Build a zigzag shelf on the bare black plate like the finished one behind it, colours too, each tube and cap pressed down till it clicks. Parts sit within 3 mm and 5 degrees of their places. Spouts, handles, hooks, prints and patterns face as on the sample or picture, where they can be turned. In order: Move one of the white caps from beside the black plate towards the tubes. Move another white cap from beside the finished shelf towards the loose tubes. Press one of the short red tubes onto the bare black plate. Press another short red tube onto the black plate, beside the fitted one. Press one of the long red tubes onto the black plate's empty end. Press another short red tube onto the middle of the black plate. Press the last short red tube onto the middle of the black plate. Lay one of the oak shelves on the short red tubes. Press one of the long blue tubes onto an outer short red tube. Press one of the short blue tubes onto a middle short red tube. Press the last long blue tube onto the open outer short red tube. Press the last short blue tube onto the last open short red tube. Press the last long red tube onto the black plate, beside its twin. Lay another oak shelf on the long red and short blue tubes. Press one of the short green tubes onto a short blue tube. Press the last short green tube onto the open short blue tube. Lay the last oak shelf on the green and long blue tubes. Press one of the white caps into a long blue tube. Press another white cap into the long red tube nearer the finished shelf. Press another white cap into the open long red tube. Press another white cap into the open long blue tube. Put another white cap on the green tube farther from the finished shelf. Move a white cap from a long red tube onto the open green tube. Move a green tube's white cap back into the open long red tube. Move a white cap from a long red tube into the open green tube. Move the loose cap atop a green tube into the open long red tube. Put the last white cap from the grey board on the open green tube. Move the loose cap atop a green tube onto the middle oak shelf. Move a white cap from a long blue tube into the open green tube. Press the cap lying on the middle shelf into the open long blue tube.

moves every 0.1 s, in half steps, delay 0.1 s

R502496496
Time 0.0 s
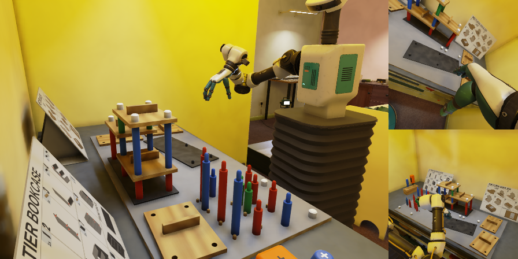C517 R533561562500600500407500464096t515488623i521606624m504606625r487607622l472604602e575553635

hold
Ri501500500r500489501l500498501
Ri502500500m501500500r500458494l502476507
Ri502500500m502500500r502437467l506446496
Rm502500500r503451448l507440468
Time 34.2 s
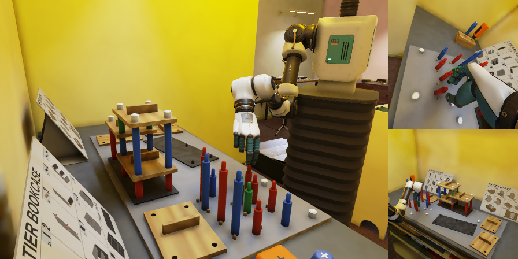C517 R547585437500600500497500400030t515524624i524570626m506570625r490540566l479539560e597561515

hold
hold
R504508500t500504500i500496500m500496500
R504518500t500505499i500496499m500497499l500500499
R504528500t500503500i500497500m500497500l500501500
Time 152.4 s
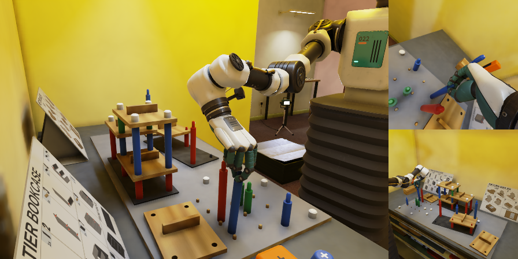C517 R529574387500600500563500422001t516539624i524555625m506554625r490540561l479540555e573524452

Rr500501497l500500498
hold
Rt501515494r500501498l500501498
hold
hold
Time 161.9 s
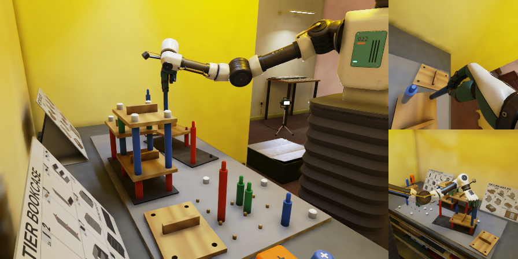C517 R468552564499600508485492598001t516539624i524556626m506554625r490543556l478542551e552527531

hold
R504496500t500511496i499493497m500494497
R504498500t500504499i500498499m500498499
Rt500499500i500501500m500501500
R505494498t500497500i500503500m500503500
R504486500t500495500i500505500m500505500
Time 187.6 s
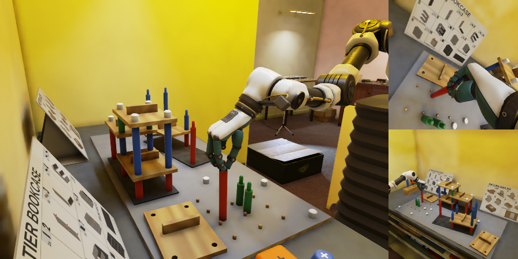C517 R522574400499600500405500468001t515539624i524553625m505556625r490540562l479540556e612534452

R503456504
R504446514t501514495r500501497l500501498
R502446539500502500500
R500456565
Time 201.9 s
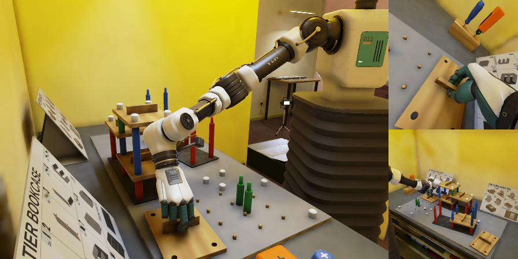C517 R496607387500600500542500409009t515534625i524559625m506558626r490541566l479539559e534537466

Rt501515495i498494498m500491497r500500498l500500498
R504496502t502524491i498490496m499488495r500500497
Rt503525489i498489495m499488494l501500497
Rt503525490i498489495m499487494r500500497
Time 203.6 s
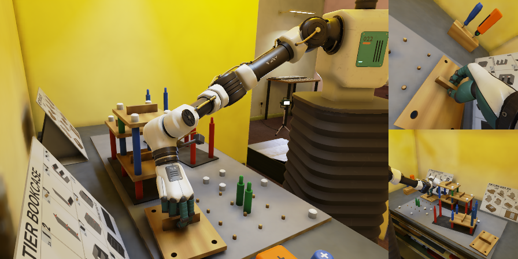C517 R496604387499600500542500409006t516536624i524558625m507557626r490542556l478542551e532536468

R506406492500490500500
R507392490501486498500
R509388491501484498500
R511386492501484498500
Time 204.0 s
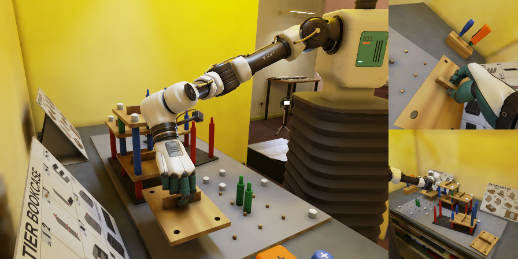C517 R496586385500600501548501412006t516536624i524558625m507557626r490542556l478542551e527527471

R513386493502484501500
R514386496502484501500
R513388498499484502500
R516388499499484502500
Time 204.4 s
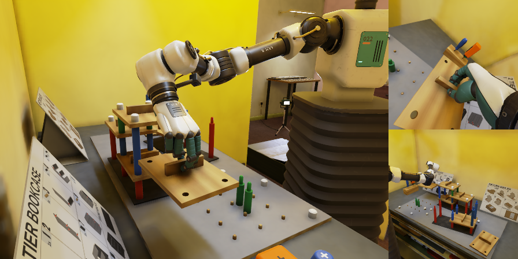C517 R498563383499600502558502419006t516536624i524558625m507557626r490542556l478542551e524518469

R517388502500484504500
R518396505500486504500
R517406507497488505500
R514428507498490504500
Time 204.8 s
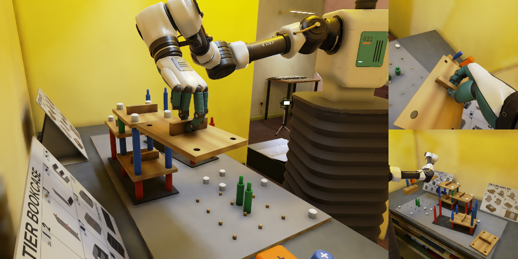C517 R501540383496600501567503426006t516536624i524558625m507557626r490542556l478542551e523512465

R510450507500492504500
R507474504
hold
R504494502
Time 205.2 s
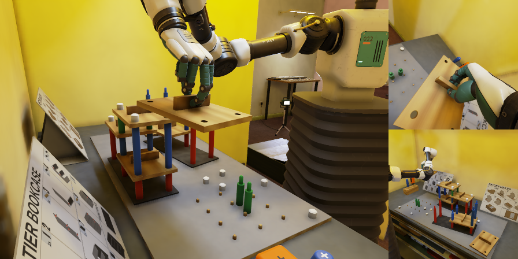C517 R502530384493600499571504430006t516536624i524558625m507557626r490542556l478542551e523510462

hold
hold
R505496503 B497501497
B488502486
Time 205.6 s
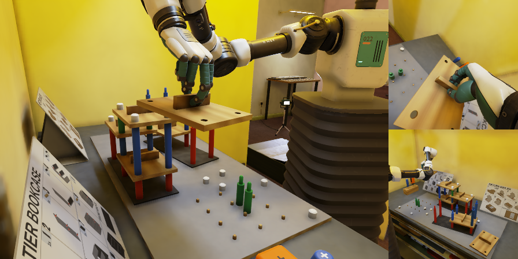C517 R502529384494600500571504430006t516536624i524558625m507557626r490542556l478542551e524510462

B475505472
Rt502523491m498486493r500501500 B462507458
R506488523497500501500 B452510446
R506490519 B444512437
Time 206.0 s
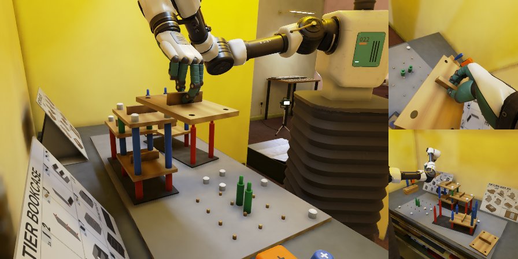C517 R497530403494600501565505424006t515536624i524558625m506557626r490543556l478542551e524509483

B440513433
R510498498 B440513433
B443513434
B449512441
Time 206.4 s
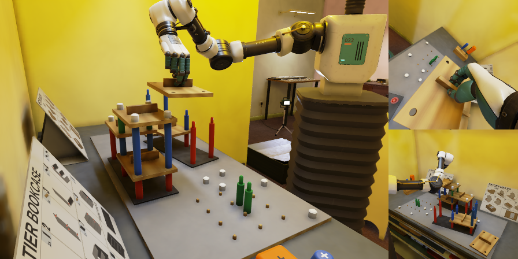C517 R490529463494600501549504413006t515536624i524558625m504556625r490543556l478542551e532510532

B456510449
B467507461
Rt501524490m501488494 B479504475
hold
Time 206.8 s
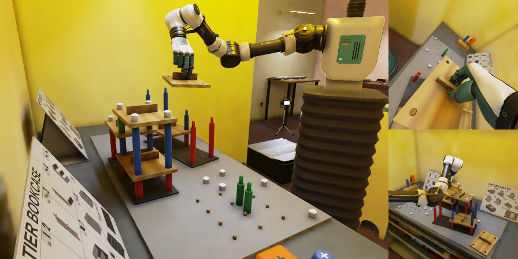C517 R495529508494600501535504406006t516536624i524558625m504556625r490543556l478542551e546511568

hold
hold
hold
hold
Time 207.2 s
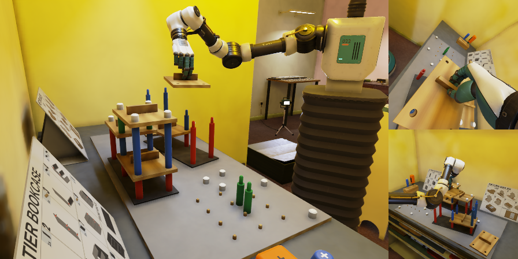C517 R494530510494600502533504406006t515536624i524558625m505556625r490543556l478542551e548511571

hold
hold
hold
hold
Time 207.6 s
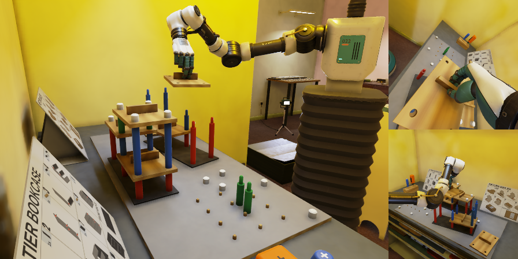C517 R495529511494600502533504406006t515536624i524558625m505556625r490543556l478542551e548510572

hold
hold
R506502501499498497500
R508510502498494495500
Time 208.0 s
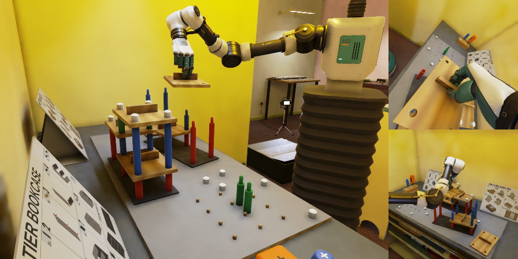C517 R494530511494600502533504406006t515536624i524558625m505556625r490543556l478542551e548510572

R509532500497488492500
R511552497497480492500
R513574493498472495500
R514586494501466498500
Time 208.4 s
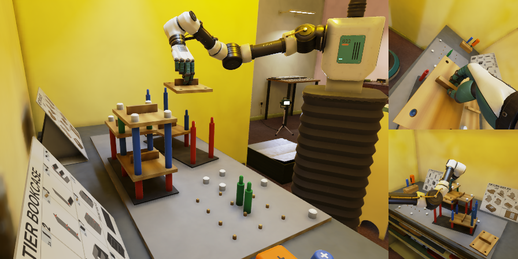C517 R496537511499600500541500409006t515536624i524558625m505556625r490543556l478542551e548513569

R516584495502468501500t500524490m500488493
R516570495501472503500
R514546498501480503500
R511526501500488500500
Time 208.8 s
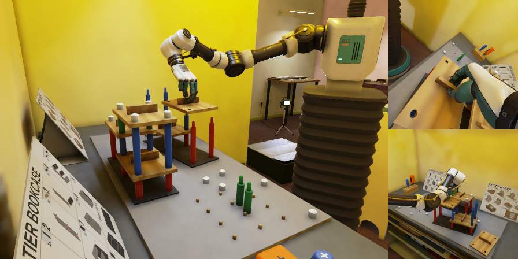C517 R498555509500600501561501421006t515536624i524557625m506557625r490543556l478542551e550521562

R506508501
hold
R505494503501500503500
R505494503
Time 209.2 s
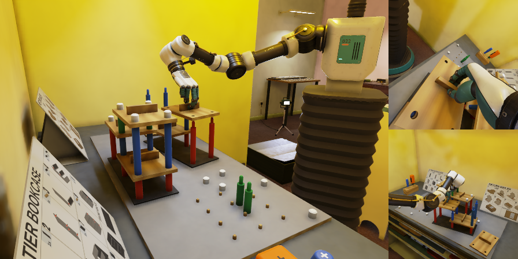C517 R498559509500600500565500424006t515536624i524557625m506557625r490543556l478542551e550523560

R504494502500500500500
hold
R504494500
hold
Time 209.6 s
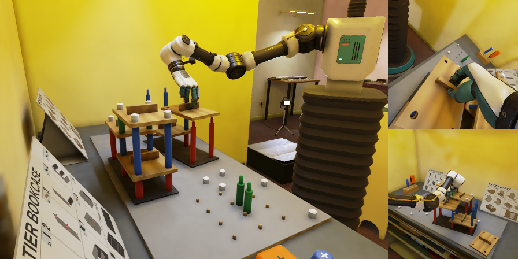C517 R498559509500600501565501424006t515536624i524557625m506557625r490543556l478542551e550523560

hold
hold
R505494503
R506496505
hold
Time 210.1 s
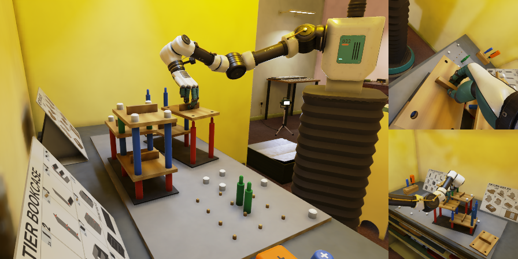C517 R498559509499600501565501424006t515536624i524557625m506557625r490543556l478542551e550523560

hold
hold
R504500500497500501500
R506506501496500500500
